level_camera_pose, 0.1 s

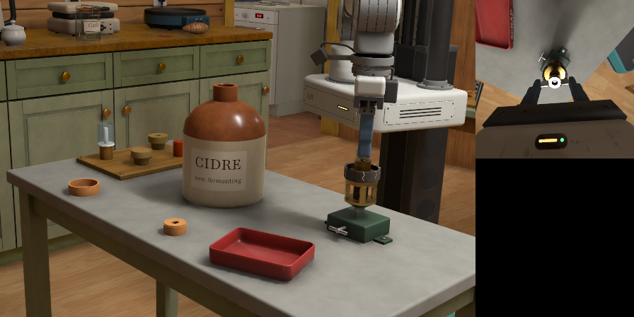R 223 296 1159, -1 100 0, 19 0 98, 56. Camera 455, 1 27 96, 100 -3 0
R556574540499600500519500598056

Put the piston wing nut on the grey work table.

R556572540499600500515500599050
